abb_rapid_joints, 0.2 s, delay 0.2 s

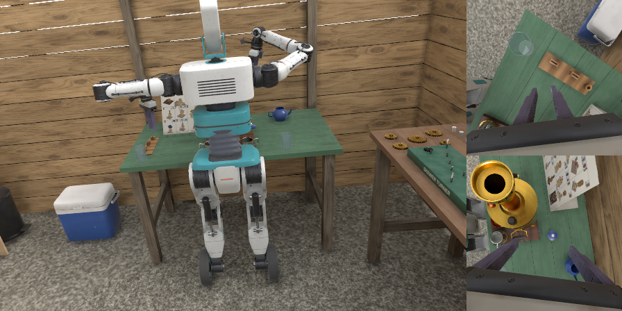R joints 99 45 -76 97 -75 96 -19, 474 -170 1092, 6 24 -97, 96 -28 -1, 127. L joints 81 96 -90 124 86 -81 -23, 310 429 896, 1 -1 -100, 77 63 0, 35. Torso joints 374. Base. Camera -1606 -114 1619, 89 4 -45, 0 -100 -10
T_ROB_R: MoveAbsJ [98.9,45.5,-75.6,97.1,-75.4,96.2,-18.5], vmax, fine, tool0;
T_ROB_R: g_MoveTo 126.8;
T_ROB_L: MoveAbsJ [80.6,96.2,-90.2,123.6,85.7,-81.0,-22.9], vmax, fine, tool0;
T_ROB_L: g_MoveTo 34.5;
Set_torso [373.5];
Set_base [0.0,0.0,0.0];

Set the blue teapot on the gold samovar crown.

T_ROB_R: MoveAbsJ [92.2,50.9,-80.4,90.9,-84.2,88.3,-18.3], vmax, fine, tool0;
T_ROB_L: MoveAbsJ [80.7,96.2,-90.0,123.7,85.8,-81.3,-22.8], vmax, fine, tool0;
Set_torso [372.0];
Set_base [-0.2,0.0,0.0];
